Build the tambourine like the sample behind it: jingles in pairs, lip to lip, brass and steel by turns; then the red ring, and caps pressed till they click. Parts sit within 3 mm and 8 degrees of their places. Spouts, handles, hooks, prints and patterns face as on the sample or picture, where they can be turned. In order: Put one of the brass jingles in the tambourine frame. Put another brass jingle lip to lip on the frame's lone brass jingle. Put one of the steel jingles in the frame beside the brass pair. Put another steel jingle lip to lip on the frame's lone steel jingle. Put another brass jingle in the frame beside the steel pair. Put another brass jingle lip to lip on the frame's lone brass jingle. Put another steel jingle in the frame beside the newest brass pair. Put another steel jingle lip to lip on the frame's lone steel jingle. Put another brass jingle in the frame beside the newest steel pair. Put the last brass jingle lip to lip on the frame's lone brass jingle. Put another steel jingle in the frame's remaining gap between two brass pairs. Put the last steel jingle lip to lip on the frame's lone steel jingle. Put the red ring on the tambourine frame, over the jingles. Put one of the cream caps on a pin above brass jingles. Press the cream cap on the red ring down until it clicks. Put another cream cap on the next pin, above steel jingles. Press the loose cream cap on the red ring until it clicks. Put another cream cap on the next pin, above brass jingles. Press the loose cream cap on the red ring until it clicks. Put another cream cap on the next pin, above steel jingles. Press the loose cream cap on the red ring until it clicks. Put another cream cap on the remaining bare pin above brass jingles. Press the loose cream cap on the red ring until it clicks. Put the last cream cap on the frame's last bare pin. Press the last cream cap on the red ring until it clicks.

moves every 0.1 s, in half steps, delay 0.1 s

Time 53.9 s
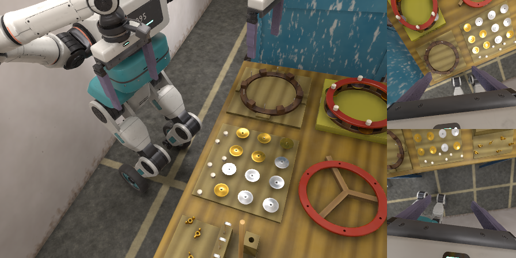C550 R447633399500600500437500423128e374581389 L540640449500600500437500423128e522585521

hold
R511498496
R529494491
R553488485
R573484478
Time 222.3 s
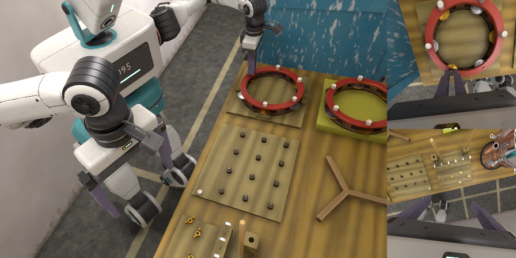C550 R461627322500600500430500428128e388577331 L537692479500600500462500408014e499638542

hold
hold
L500502500500500500510
L500502500500500500506
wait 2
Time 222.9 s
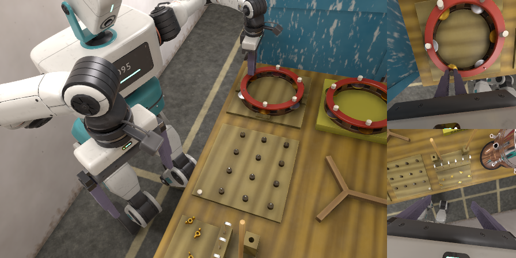C550 R461627322500600500430500428128e388577331 L537692479500600500462500408022e499638543

L500494500
L500484500
L502480499
L502482499
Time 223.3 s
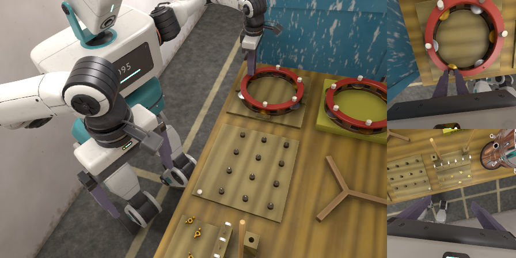C550 R461627322500600500430500428128e388577331 L537690479500600500462500408020e499637542

L500488500
hold
L500498500
L500500500500500500487
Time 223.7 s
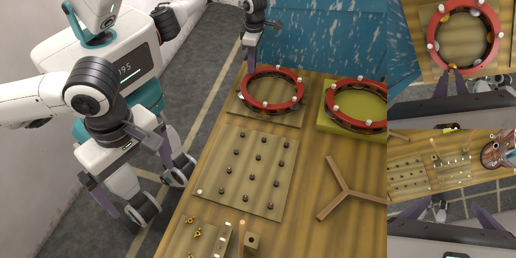C550 R461627322500600500430500428128e388577331 L538688479500600500462500408020e500637542

hold
hold
hold
L500502500
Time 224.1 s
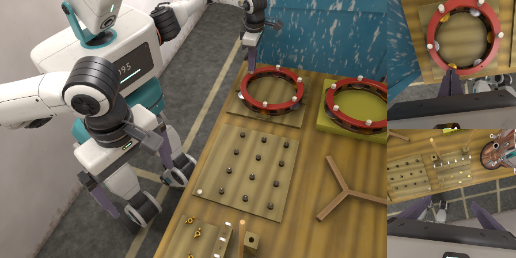C550 R461627322500600500430500428128e388577331 L538688479500600500462500408004e500637542

L500510500
L500520500
L500524500
L500530500e495508503
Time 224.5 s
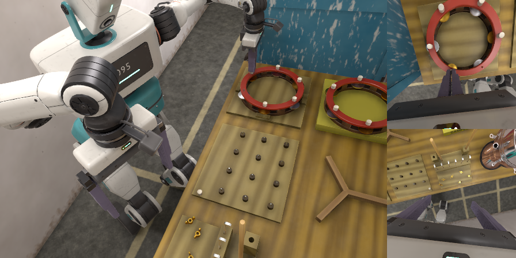C550 R460627322500600500430500428128e388577331 L538689479501600500462500408004e499637542

L500530500
hold
hold
L500510500
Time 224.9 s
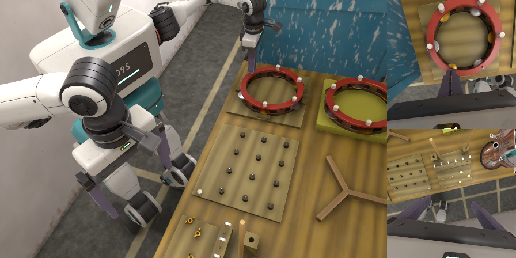C550 R460627322500600500430500428128e388577331 L538689479501600500462501408004e499638542

L497490495
L484478467
L471474438
L464488417
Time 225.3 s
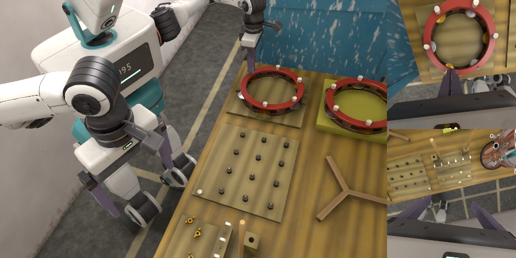C550 R461627322500600500430500428128e388577331 L534685473500600500462500408004e505635539

L460500406498500501524
L455506401
L455506401
L455506401
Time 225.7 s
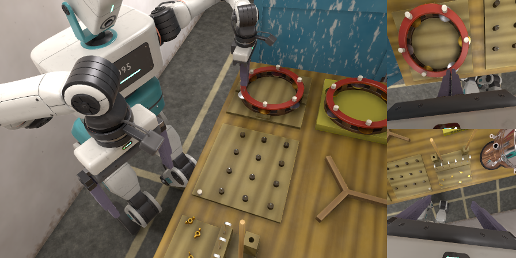C550 R461627322500600500430500428128e388577331 L525686452500600500462500408004e520627526

L457506400e567460402
L457506400e560458392
L457506400e550464388
L457506400e539468380
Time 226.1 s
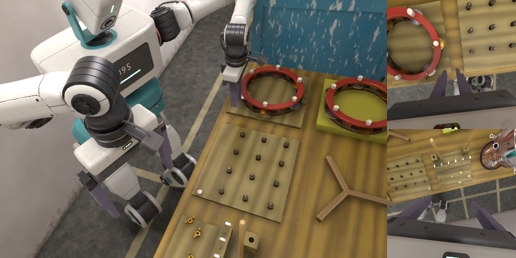C550 R461627322500600500430500428128e388577331 L515687430500600501462501408028e534619503

L459506400e529474377
L459506400e518478379
L457506400
L457504400
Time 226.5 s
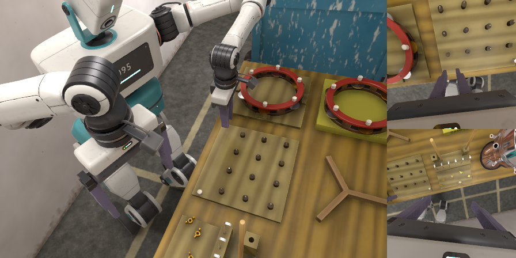C550 R461627322500600500430500428128e388577331 L506689409500600500462501408028e539614476

L457504400
L459506400
L457506400e473498392
L457506400e464494397
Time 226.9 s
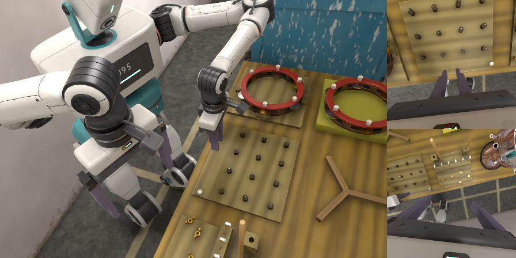C550 R461627322500600500430500428128e388577331 L496690388500600501462500408028e535613451

L459506400
L460506401
L460506406
L467510420
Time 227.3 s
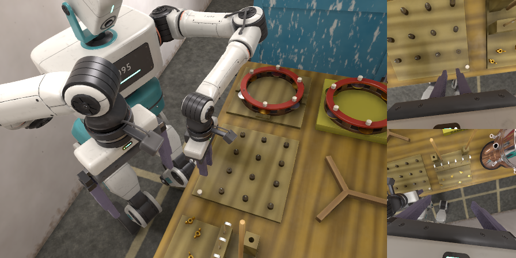C550 R461627322500600500430500428128e388577331 L487692367500600501462500408028e525614430

L475516438
L488526466
L497532486
L503522496
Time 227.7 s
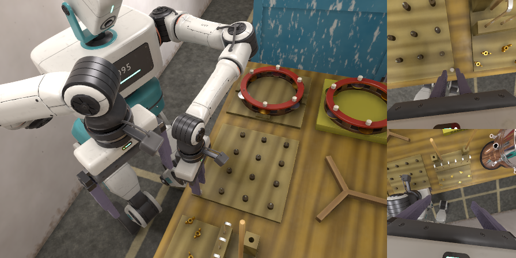C550 R461627322500600500430500428128e388577331 L483697358500600500462500408028e519618423

hold
hold
hold
L500512500
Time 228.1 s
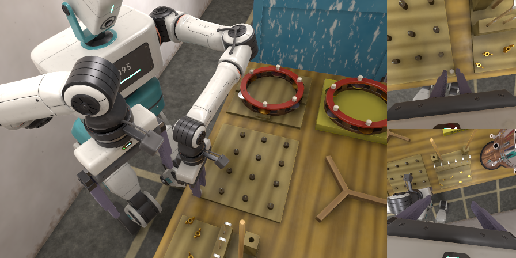C550 R461627322500600500430500428128e388577331 L483698358500600500462500408028e520619423

L500522500
L500526500
L500522500
L500514500
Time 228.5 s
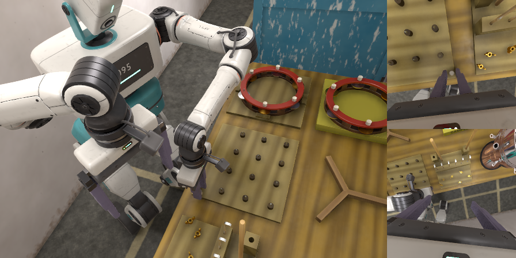C550 R461627322500600500430500428128e388577331 L483703358500600500462500408028e520621423

hold
hold
L500500500500500500472
hold
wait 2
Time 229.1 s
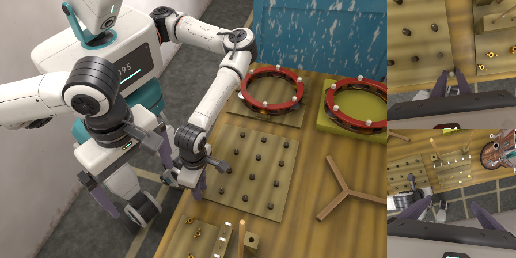C550 R461627322500600500430500428128e388577331 L483703358500600499462500408022e520622423

hold
hold
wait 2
L500478500
L501456502
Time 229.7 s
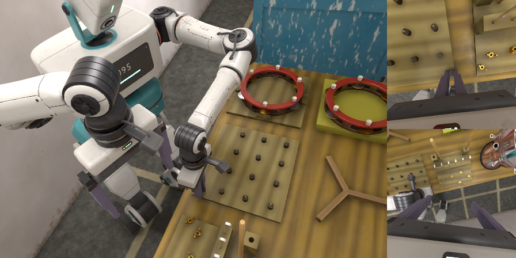C550 R461627322500600500430500428128e388577331 L483702358500600499462499408014e520621423

L508448519
L518454541
L530470568
L538484586
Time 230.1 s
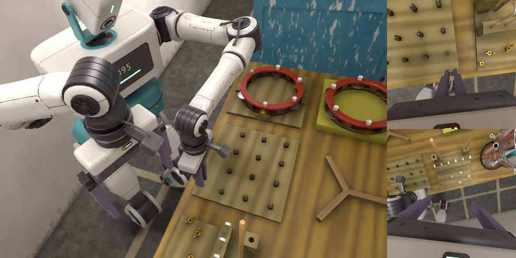C550 R461627322500600500430500428128e388577331 L487692366500600499462499408014e525615431

L543492595e548486588
L545494599e541486592
L545494599
L545494599
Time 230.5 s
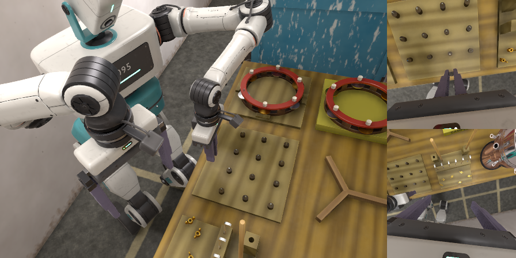C550 R461627322500600500430500428128e388577331 L497690387500600498462498408014e535613452

L546494600
L546494600
L545494599
L545492599e495506617
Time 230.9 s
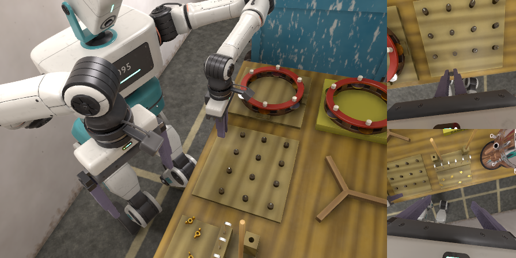C550 R461627322500600500430500428128e388577331 L506689409500600499462499408014e539615477

L547492598
L547492598
L545494599
L545494599
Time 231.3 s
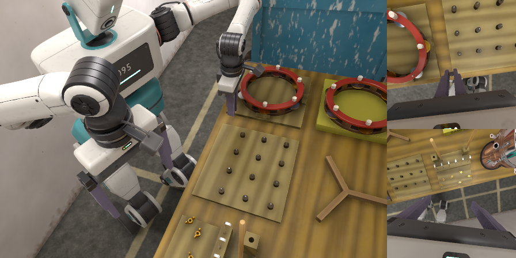C550 R461627322500600500430500428128e388577331 L516687430500600498462498408014e534619504

L547494598
L545494594
L538494582
L530498563
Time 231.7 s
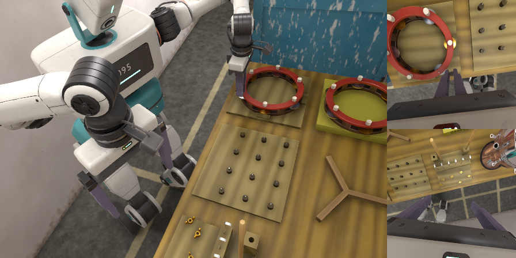C550 R461627322500600500430500428128e388577331 L525686449500600498462498408014e521627525

L519510540
L511520519
L505514509
hold
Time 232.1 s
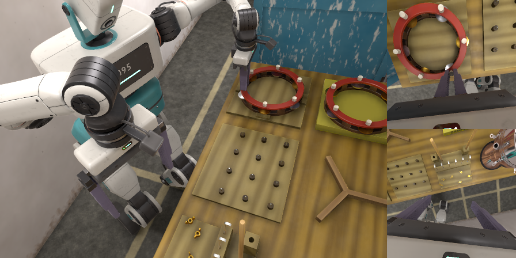C550 R461627322500600500430500428128e388577331 L528688455500600500462499408014e517629529

L500500500
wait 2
L500502500
L502506499
L502510499
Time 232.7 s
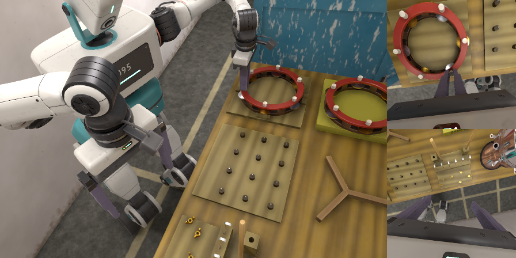C550 R461627322500600500430500428128e388577331 L528689455500600499462500408014e517629529

L500512500
L498512501
L500512500
hold
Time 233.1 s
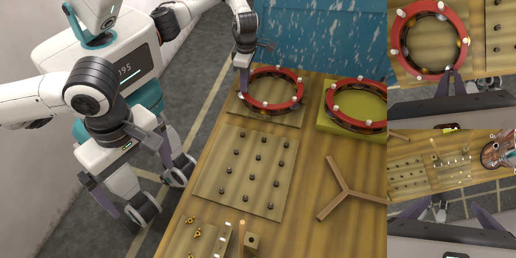C550 R461627322500600500430500428128e388577331 L528691455500600500462500408014e517630530

hold
hold
L500500500500500500510
L500500500500500500506
hold
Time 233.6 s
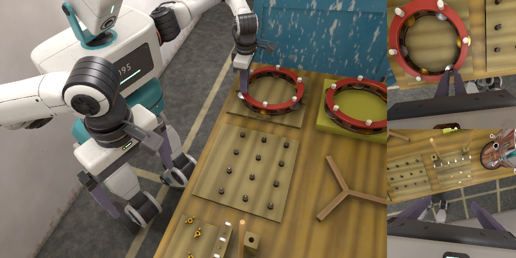C550 R461627322500600500430500428128e388577331 L528692455500600499462499408023e517630530

hold
L500496500
L500486500
L500482500
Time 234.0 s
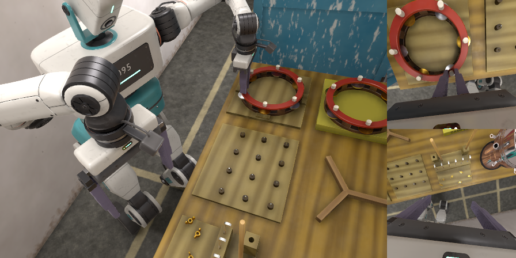C550 R461627322500600500430500428128e388577331 L528690455500600500462500408020e517630530

L500482500
L500488500
hold
hold
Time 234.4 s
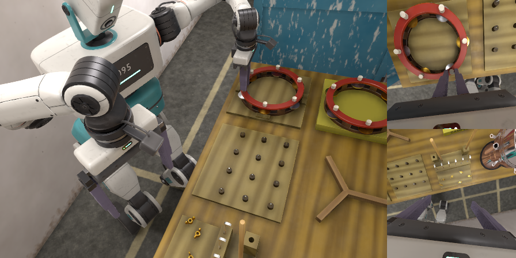C550 R461627322500600500430500428128e388577331 L528688455500600499462500408020e517629529

L500500500500500500487
hold
hold
hold
L500502500
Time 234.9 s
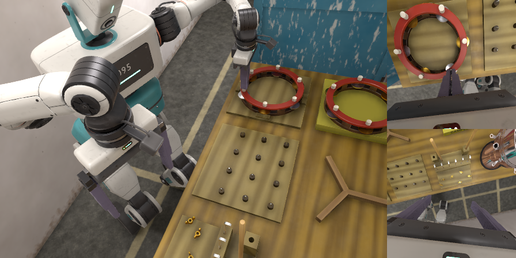C550 R461627322500600500430500428128e388577331 L528688455500600499462500408003e517629529

L500510500
L500518500
L500522500
L500528500
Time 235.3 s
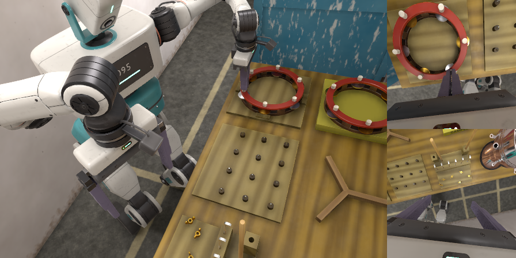C550 R460627322500600500430500428128e388577331 L528689455501600499462500408003e517629530

L500530500
hold
hold
hold
L500508500
